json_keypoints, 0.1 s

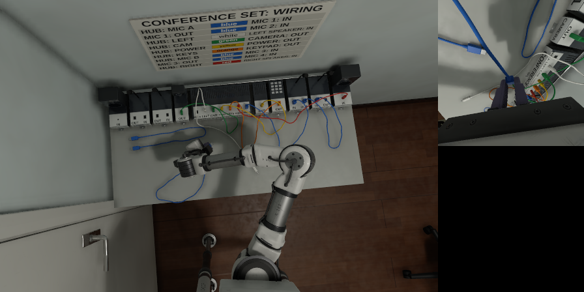R 644 163 103, 41 -25 -88, 79 57 21, 15. Base. Camera 489 109 1319, 13 1 -99, 4 -100 0
{"arm": {"points": [594.1, 192.5, 208.2, 629.8, 152.9, 99.3, 657.5, 172.9, 106.7]}, "base": [0.0, 0.0, 0.000]}

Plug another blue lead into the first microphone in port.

{"arm": {"points": [629.4, 204.4, 247.4, 661.4, 193.4, 131.8, 678.4, 203.2, 137.4]}, "base": [0.1, 0.0, 0.000]}
